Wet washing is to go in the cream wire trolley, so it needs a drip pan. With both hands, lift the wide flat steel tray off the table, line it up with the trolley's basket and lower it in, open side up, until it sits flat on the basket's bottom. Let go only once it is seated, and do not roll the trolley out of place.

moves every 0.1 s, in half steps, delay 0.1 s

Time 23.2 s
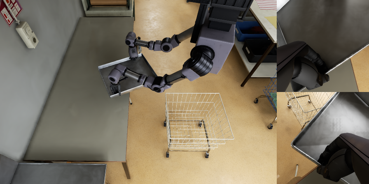C553 R494780568482589542534546418002t515540624i521556625m505558625r488555622l471553610e557720534 L466780460518588457534453418002t515460624i521445625m505443625r489445622l471447610e536732443

B432509456
B435509457
B440508460
B445507464
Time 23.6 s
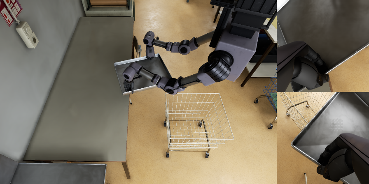C553 R532780568488589544524546414002t515540624i521556625m505558625r488555622l471553610e591720526 L491780465513588455523453415002t515460624i521445625m505443625r489445622l471447610e559732439

B450506468
R496496501505500503500 B458505473
B466504477
L497494503i499518491r501510495 B474503482
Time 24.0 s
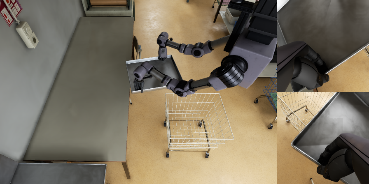C553 R559780565491589544516545412002t515540624i521556625m505558625r489555622l471553610e615720518 L508780466509588454515453413002t515460624i521445625m505443625r489445622l471447610e575732434

R496496501507502502500 B482502488
R496496501 B490501494
hold
hold
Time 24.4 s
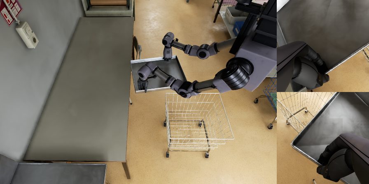C553 R568780564492589545513546412002t515540624i521556625m505558625r489555622l471553610e625721513 L514780466507588454513453412002t515460624i521445624m505443625r489445622l471447610e581732432

Rt507536480i498480491m500487494r501490495
hold
hold
R518512491505502503500 L515514494
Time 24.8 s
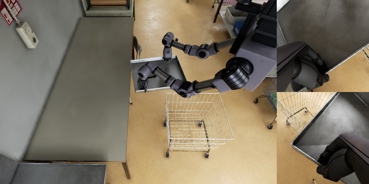C553 R568780564492589545513546412002t515540624i521556625m505558625r489555622l471553610e625720514 L514780467507588454513453412002t515460624i521445624m505443625r489445622l471447610e581732432

R538532479505504503500 L531534485493500498500t506464480i499518492m500515492
R561556467 L551556474493502498500
R567564463504506501500 L554562471494502500500
R569568463 L555566473494502500500
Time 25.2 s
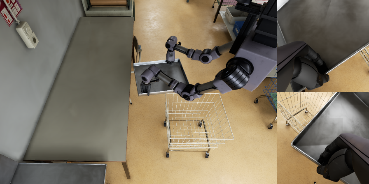C553 R577788559493589545512546412002t515540624i521556625m505558625r489555622l471553610e631728509 L521788463506588454511453412002t515461624i521445625m505443625r489445622l471447610e587737429

R572570462506506500500 L559570472495502497500
R572570462506506500500 L560572469495502497500
R572570460505506503500 L560570469494502500500
R572568462 L560568469494502500500
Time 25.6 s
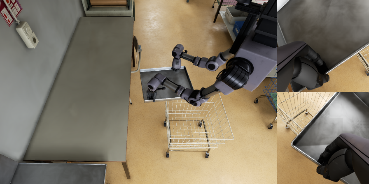C553 R592804551494589545509546411002t515540624i521556625m505558625r489555622l471553610e645739499 L534804456505589454508454412002t515461624i521445625m505443625r489445622l471447610e599743422

R574568461506506500500 L562568469494502500500
R575566457 L563568466494502500500
R577564456504506501500 L563564464494502500500
R577560456 L565560464
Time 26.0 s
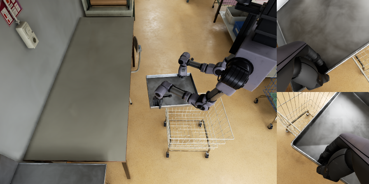C553 R608819542496589546507546411002t515540624i521556625m505558625r489555621l471553610e659746490 L547819449503588454506453412002t515461624i521445625m505443625r489445622l471447610e611747416

R579558456506506500500 L567558463494502500500
R581556453 L571556462
R584552452504506501500 L572554460493502498500
R584548452 L574550459
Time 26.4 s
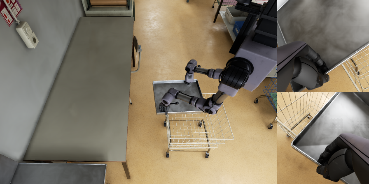C553 R625831532497589546504546411002t515540624i521556625m505558625r489555621l471553610e672748482 L561831441502588453504453412002t515461624i521445625m505443625r489445622l471447610e623749409

R588546449504506501500 L575546457494502500500
R587542447 L577542456
R589538447506504500500 L577538454494502500500
R587532447506504500500 L579534454
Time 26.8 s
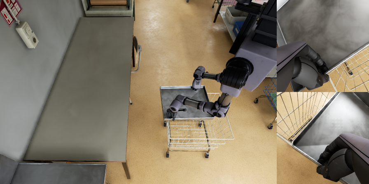C553 R643841521498589545502545411002t515540624i521556625m505558625r489555621l471553610e686748474 L577841432501588453502453412002t515461624i521445625m505443625r489445622l471447610e634748403

R587528447 L579530454494500500500
R589524447504504501500 L579524454494500500500
R589522445504506501500 L579520454494502500500
R574516453 L568516459
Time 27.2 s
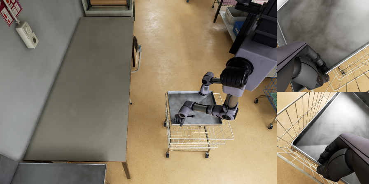C553 R662848510499589546500546411002t515540624i521556625m505558625r489555621l471553610e699745465 L594848422500588453500453412002t515461624i521445625m505443625r489445622l471447610e646746396

R558510463 L553512467
R532502481 L530504481
R511498493506502500500
hold
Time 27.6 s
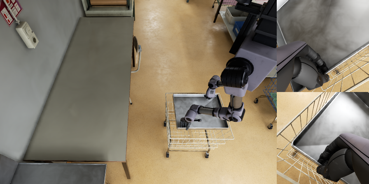C553 R672850503499589546499546411002t515540624i521556625m505558625r489555621l471553610e707742461 L604850416500588453499453412002t515461624i521445625m505443625r489445622l471447610e653743392

R498498501
hold
hold
hold
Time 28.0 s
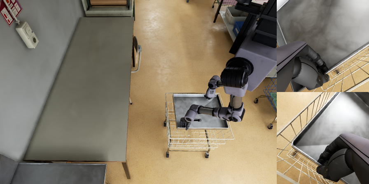C553 R672850504499589546499546411002t515540624i521556625m505558625r489555621l471553610e707742460 L603850416500588453499453412002t515461624i521445625m505443625r489445622l471447610e654743392

R499498502
hold
Rt506535481i498480490m500486493
Li499517492m500516491r501510495
hold
L500500500
R501504502e501506498 L500506500e501506498
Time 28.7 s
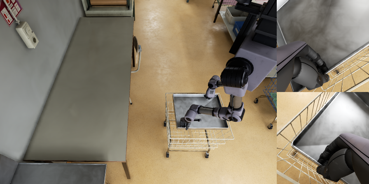C553 R672850504499589546499546411002t515540624i521556625m505558625r489555621l471553610e707742461 L603850416500588453499453412002t515461624i521445625m505443624r489445621l471447610e653743392

R500512500e501516498 L498512501e501516498
R500520500e501524498 L498520501e502524499
R502528499e503530497 L498528501e502532499
R502536499e501538498 L500538500e502538499
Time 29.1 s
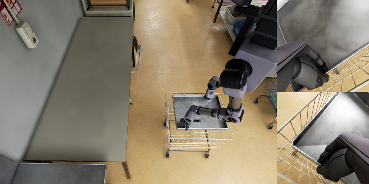C553 R672854504499589546499546411002t515540624i521556625m505558625r489555621l471553610e707745461 L603854416500588453499453412002t515460624i521445625m505443624r489445621l471447610e653746392

R500544500e500544500 L500544500t505465481i499517493e500544500
R500550500e497546503 L498550501e496546501
R500546500e499544502 L498548501e496544501
R500542500e500542500 L498544501e498542501
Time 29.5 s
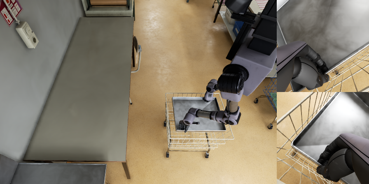C553 R672864504499589546499546411002t515540624i521556625m505558625r489555621l471553610e707754461 L603864416500588453499453412002t515461624i521444625m505443624r489445621l471447610e653754392

R500540500e499542498 L500540500e502542499
R500540500e501542498 L500540500e502542499
R501536502e503542497 L500538500e504542499
R501538502e503542497 L500540500e504542499
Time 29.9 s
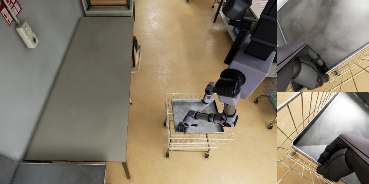C553 R672873504499589546499546411002t515540624i521556625m505558625r489555621l471553610e706763461 L603873416500588453499453412002t515461624i521444625m505443624r489445621l471447610e652764392

R500542500e501544498 L500542500e502544499
R500540500e501542498 L498540501e502542499
R500540500e501542498 L498542501e500542500
R500538500e501540498 L498540501e502542499
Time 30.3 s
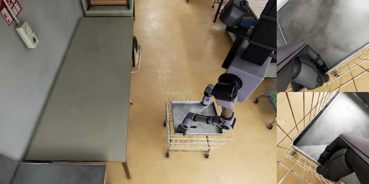C553 R672882504499589546499546411002t515540624i521556625m505558625r489555621l471553610e707772461 L603882416500588453499453412002t515461624i521444625m505443624r489445621l471447610e652773392

R500538500e501542498 L500538500e503542497
R500540500e501542498 L500540500e502542499
R502540499e501542498 L500542500e502542499
R500538500e501542498 L498540501e502542499
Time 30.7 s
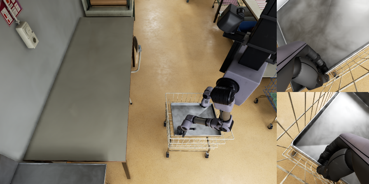C553 R672891504499589546499546411002t515540624i521556625m505558625r489555621l471553610e707781461 L603891416500588453499453412002t515461624i521444625m505443624r489445621l471447610e652782392

R500540500e501542498 L498540501e502542499
R500538500e501540498 L498538501e502542499
R500540500e502542499 L500542500e502542499
R501540502e502542499 L500542500e502542499
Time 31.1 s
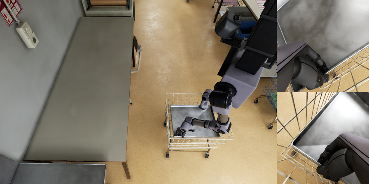C553 R672900504499589546499546411002t515540624i521556625m505558625r489555621l471553610e707790461 L603900416500588453499453412002t515461624i521444625m505443624r489445621l471447610e652790392

R501538502e501540498 L500538500e502542499
R500538500e501540498 L498538501e502540499
R500538500e501540498 L498538501e502540499
R500540500e501540498 L498540501e502542499
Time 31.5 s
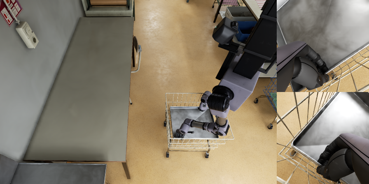C553 R672909504499589546499546411002t515540624i521556625m505558625r489555621l471553610e707798461 L603909416500588453499453412002t515461624i521444625m505443624r489445621l471447610e652799392

R500540500e501542498 L500540500e502542499
R501536502e503540497 L500538500e502542499
R500536500e503540497 L500538500e502540499
R500538500e501542498 L498540501e502542499
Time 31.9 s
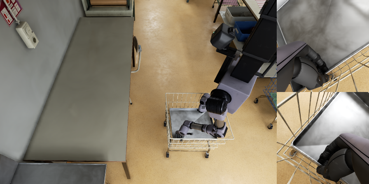C553 R672919504499589546499546411002t515540624i521556625m505558625r489555621l471553610e707809461 L603919416500588453499453412002t515461624i521444625m505443624r489445621l471447610e653810392

R500538500e503542497 L498538501e502542499
R500534500e505540495 L498534501e506540498
R502526499e506536492 L500526500e510536497
R502516499e505524495 L500518500e508526498
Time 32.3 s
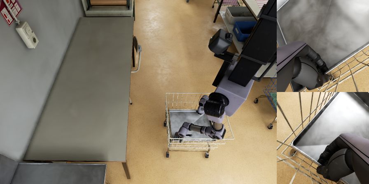C553 R672926504499589546499546411002t515540624i521556625m505558625r489555621l471553610e707816461 L603926416500588453499453412002t515461624i521444625m505443624r489445621l471447610e653817392

R500508500t506534482i498481491m500485492r501490495e502514499 L500510500e502514499
R501502502
hold
hold
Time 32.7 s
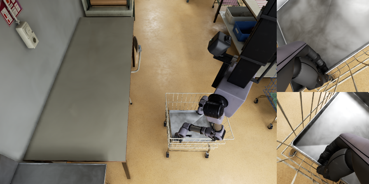C553 R672928504499589546499546411002t515540624i521556625m505558625r489555621l471553610e707820460 L603928416500588453499453412002t515461624i521444625m505443624r489445621l471447610e654821392

hold
R499526502 L498528501
R499556502 L496556501
R499570502 L495572504
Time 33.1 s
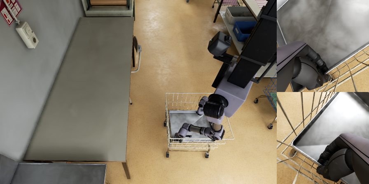C553 R672932504500589546499546411002t515540624i521556625m505558625r489555621l471553610e706820462 L604932416500588453499453412002t515461624i521444625m505443624r489445621l471447610e652821393

R498574501 L495576504496500501500t504465482m500517490r501510495
R500564500 L498566501
R502556499 L500556500
R502542499 L500542500
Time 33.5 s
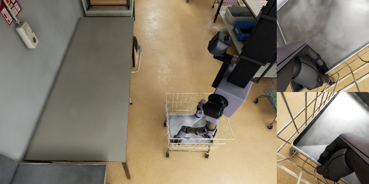C553 R672947504500589546499546411002t515540624i521556625m505558625r489555621l471553610e697825470 L603947417500589454498454411002t515461624i521444625m505443624r489445621l471447610e640825398

R500530500 L498532501
R500524500 L500526500
R500520500 L498520501
R501518502 L500518500
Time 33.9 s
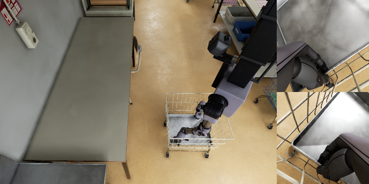C553 R672954504499589546499546411002t515540624i521556625m505558625r489555621l471553610e690826477 L603954417499589453498453411002t515461624i521445625m505443624r489445621l471447610e631827403

R501516502 L498514501
L500508500
Rr500492496 Li499515493r500508496
Lt507460476i499518490m500510496r500503499
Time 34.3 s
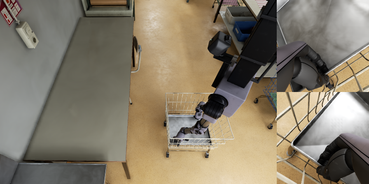C553 R672956504499589546499546411002t515539624i521555624m505557624r489554621l471553610e685827480 L602956418499589453498453412001t514462624i521446624m505444623r489447620l471447610e625827407

hold
R502508499500502500500t505527488i499486495m500490495r500495497 L502508493502500499500t505468485i499514494m500507498r500502500
Rt501510497i500495499m500496499r500498499 Lt501489497i500505499m500503500r500501500
Rt500501500i500501500m500501500r500501501 L502508493498500499500t500500501i500499500m500499500r500499500
R503506497502502499500t500500499r500502501l500501500 L503506495t500501500i500499500l500499500
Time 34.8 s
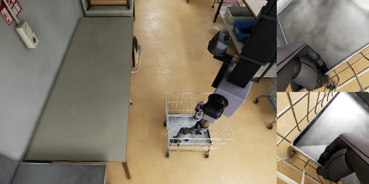C553 R671956504500589545499545411002t515538624i521554625m505556624r489553620l471553610e685827481 L602956418499590456498456410001t514462624i521447624m505445623r489447621l471447610e626827406

Rt500501499i500502500m500503500l500502500 L503504497498500499500i500498500m500498500r500498500l500498500
R503498497i500502500r500502500 L502498499t500499499m500498500
R503496497t501499500i500505501m500505501r500504500l499504500 L501494502500500500500t500501499i500497500m500495500r500497500l499497500
R501494498499500498500t501494500i501509501m500509501r499508500l499505500 L501494504t500506500i501491501m500491501r499491500l499495500
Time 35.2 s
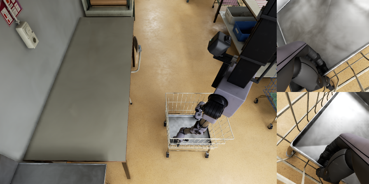C553 R672956504500589545498545411006t515535624i521556624m505557624r488555621l470554609e685827481 L602956418499589455498455411006t514466624i521444624m505444623r489445620l470446609e624827407

R501490496t501488500i501514500m500511501r499510501l498509500 L501490504500502500500t501511500i501487501m500488502r499488501l498491500
R499478498t500489501i502517500m500511501r499511501l497512500 L499478502t501510500i501488501m500489502r499489501l497487500
R501462498i501509500m500506500r499508501 L499462498m500494501r499492501
R502442499i500501500m500501500l498508500 L503442497l498492500
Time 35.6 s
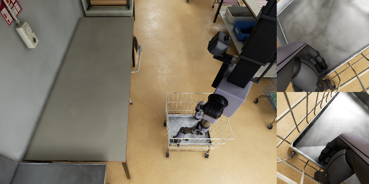C553 R671954504501589545498545411030t516526624i523571625m505569625r487566621l468564610e688827478 L602954419499589455497455411028t515475624i522432625m505431625r487433621l468436610e629827404

R502428499t500499500r500502500 L501426498
R497410503i500497500 L495410497501500496500
R488398503 L491398496500500494500
R480394503498502499500 L488394495502500491500
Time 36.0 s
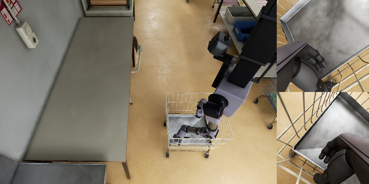C553 R672939504501589545498545411033t515523625i523572625m505571625r487571622l467572610e701823467 L602939418500590456497456410033t515477624i523429625m505429625r487429622l467428610e645824395

R476392502492502500500 L486392495501500487500
R471392506485500500500 L483392498502500485500
R465396508479500499500 L482396501502500485500
R461394509473500501500 L481396499502500483500
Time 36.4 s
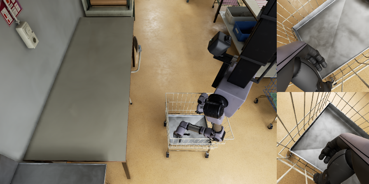C553 R666914504501592538498538408033t515523625i523571625m505571625r487571622l467572610e708819459 L599914417508590457493458410033t515477624i523429625m505429625r487429622l467428610e654820388

R461396509469500502500 L481398497502500483500
R461396509466500505500 L482398496502500483500
R461398509465500509500 L482400496502500483500
R463398510464498514500 L483400498502500483500
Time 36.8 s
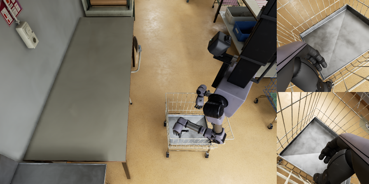C553 R659895505499598520497520402033t515523625i523571625m505571625r487571622l467572610e709820464 L596895417516589458489460409033t515477624i523429625m505429625r487429622l467428610e652820384

R467404509467498515500 L485404498500500485500
R475416507473498514500 L487416499501498487500
R483432505478498512500 L492434500499498490500
R490462501488498508500 L495464497500500494500
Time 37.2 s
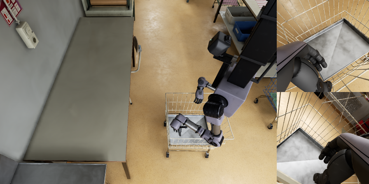C553 R652875506489599499497499400033t515523625i523571625m505571625r487571622l467572610e715821480 L594875417525588459485462409033t515477624i523429625m505429625r487429622l467428610e646821379

L498486499
hold
hold
hold
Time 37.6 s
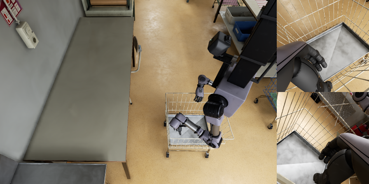C553 R651870506486599494498493400033t515523625i523571625m505571625r487571622l467572610e718821486 L593870416527587460484463409033t515477624i523429625m505429625r487429622l467428610e644822377

hold
L501500502
L499502502
hold
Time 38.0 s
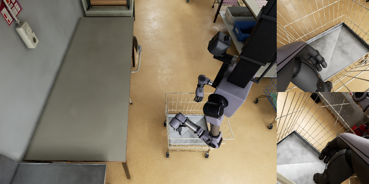C553 R651870506486599493498493400033t515523625i523571625m505571625r487571622l467572610e718821486 L593870416527587460484463409033t515477624i523429625m505429625r487429622l467428610e644822378

hold
hold
R500498500 L500498500
R500490500e501492502 L500490500e501492502
R500474500e500476500 L500474500e501476502
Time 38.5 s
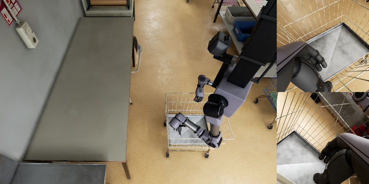C553 R651870506486599493498493400033t515523625i523571625m505571625r487571622l467572610e718821486 L593870417527587460484463409033t515477624i523429625m505429625r487429622l467428610e644822378

R500460500e501462502 L500458500e501462502
R500448500e503454503 L500448500e501456502
R500448500e503454503 L500448500e500456500
R500452500e501456502 L500454500e500456500
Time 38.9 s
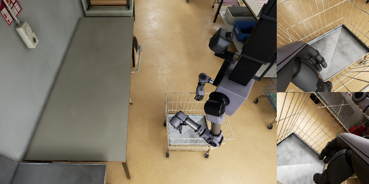C553 R651862506486599494498493400033t515523625i523571625m505571625r487571622l467572610e719814487 L593862417527587460484463409033t515477624i523429625m505429625r487429622l467428610e644815378

R500458500e500458500 L500458500e500458500
R500460500e500460500 L500460500e501460502
R500468500e497460497 L500468500e501460502
R500482500e495470495 L500484500e501468502
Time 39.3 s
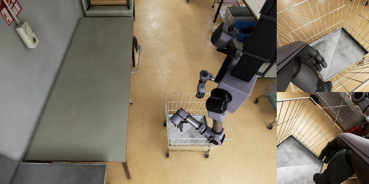C553 R651853506486599494498493400033t515523625i523571625m505571625r487571622l467572610e719805487 L593853417527587460484463409033t515477624i523429625m505429625r487429622l467428610e644806378

hold
hold
R500500500
hold
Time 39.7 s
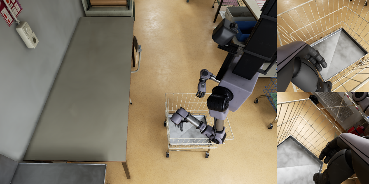C553 R651851506486599493498493400033t515523625i523571625m505571625r487571622l467572610e718801486 L593851417527587459484463409033t515477624i523429625m505429625r487429622l467428610e644802378

hold
hold
hold
hold
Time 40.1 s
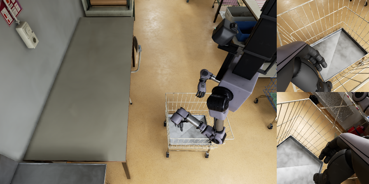C553 R651851506486599493498493400033t515523625i523571625m505571625r487571622l467572610e718801486 L593851417527587460484463409033t515477624i523429625m505429625r487429622l467428610e644802378

hold
hold
hold
hold
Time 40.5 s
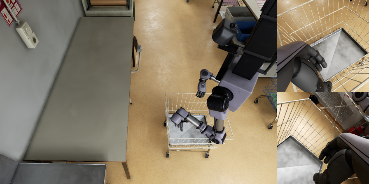C553 R651851506486599493498493400033t515523625i523571625m505571625r487571622l467572610e718801486 L593851417527587460484463409033t515477624i523429625m505429625r487429622l467428610e644802378

done
